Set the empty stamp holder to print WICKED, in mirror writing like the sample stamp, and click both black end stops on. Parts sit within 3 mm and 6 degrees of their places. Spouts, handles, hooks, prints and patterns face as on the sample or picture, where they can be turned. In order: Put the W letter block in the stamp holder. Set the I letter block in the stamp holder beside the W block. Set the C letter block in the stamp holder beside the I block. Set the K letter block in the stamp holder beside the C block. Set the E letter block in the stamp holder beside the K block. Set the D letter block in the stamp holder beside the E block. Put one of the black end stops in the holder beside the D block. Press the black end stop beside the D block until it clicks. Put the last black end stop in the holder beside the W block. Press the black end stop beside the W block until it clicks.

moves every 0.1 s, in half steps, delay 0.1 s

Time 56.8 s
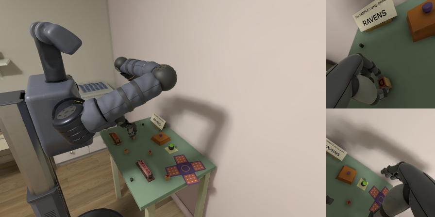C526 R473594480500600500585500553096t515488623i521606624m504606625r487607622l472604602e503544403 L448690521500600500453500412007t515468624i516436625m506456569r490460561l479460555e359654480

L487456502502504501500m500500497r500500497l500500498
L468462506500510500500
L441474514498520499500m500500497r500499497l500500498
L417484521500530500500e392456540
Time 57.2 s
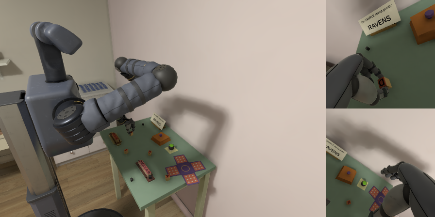C526 R474594480500600500585500553096t515488623i521606624m504606625r487607622l472604602e503544403 L442682523500600500447500415007t515468624i516436625m506456566r491460558l479460553e352652483

L395492524500538500500
L384498525500542500500m500499498r499499499l500499499
L391500523500540500500
L409502520500534500500
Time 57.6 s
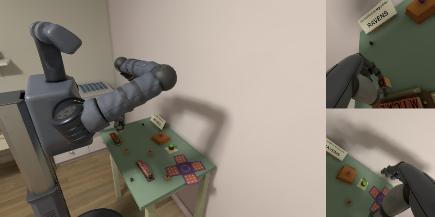C526 R473594480500600500585500553096t515488623i521606624m504606625r487607622l472604602e503544403 L419681529500600501424500434008t515468624i516436625m507455563r490459557l478459552e322633493

L434504514500526500500r500498499l500499499
L457504509500516500500
L475504506500508500500
L486504504499504502500
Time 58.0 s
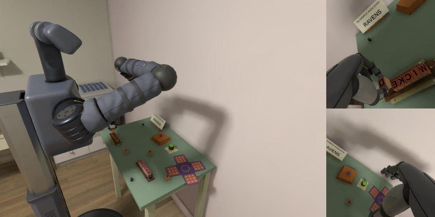C526 R473594480500600500585500553096t515488623i521606624m504606625r487607622l472604602e503544403 L408682531500600501416501446008t515468624i516436625m507455563r490457556l478458551e311620497

hold
hold
hold
L500510500500496500500
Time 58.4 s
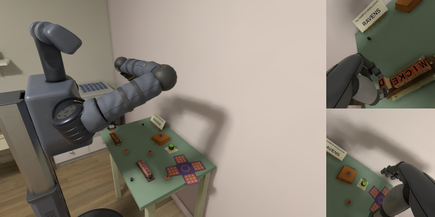C526 R473594480500600500585500553096t515488623i521606624m504606625r487607622l472604602e503544403 L408682531499600500416500446008t515468624i516436625m506455563r490457556l478458551e311619497

L498520499498492499500
L498524499
L501522498500498500500t503484495
L503518499
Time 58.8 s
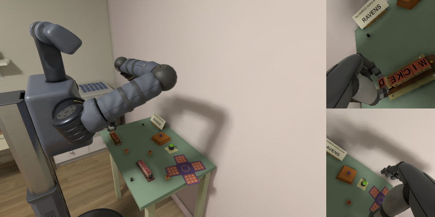C526 R473594480500600500585500553096t515488623i521606624m504606625r487607622l472604602e503544403 L408687531500600500418499443008t515468624i516436625m506455563r490457556l478458551e312622495

L501514498
L501512498
L501510496t502488496i501512496
L501508498t500496499i500504499
